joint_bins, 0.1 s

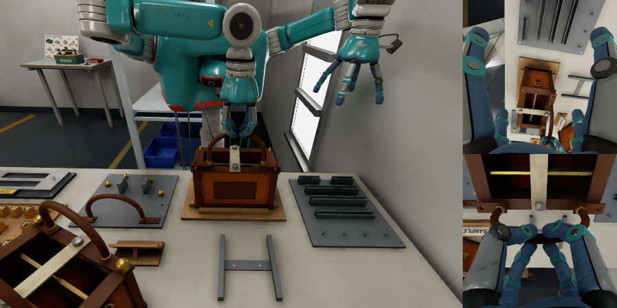R joints 100 37 -83 78 105 -87 37, 513 -103 1085, 1 -1 -100, 92 39 0, 14, tips 0 -13 122, 13 0 122, 0 14 122, -14 0 122. L joints 105 43 -83 67 -70 95 78, 549 173 1160, 0 0 -100, 84 54 0, 126, tips 0 72 124, 73 0 123, 0 -73 124, -73 0 123. Torso joints 492. Base. Camera 928 -299 1306, -78 34 -53, 39 92 3

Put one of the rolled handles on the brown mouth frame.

127 128 128 128 127 129 128 0 128 128 128 128 128 128 128 128 128 128 128 128 128 128 128 128 128 128 128 255 128 128 128 128 128 128 128 128 128 128 128 128 128 128 128 128
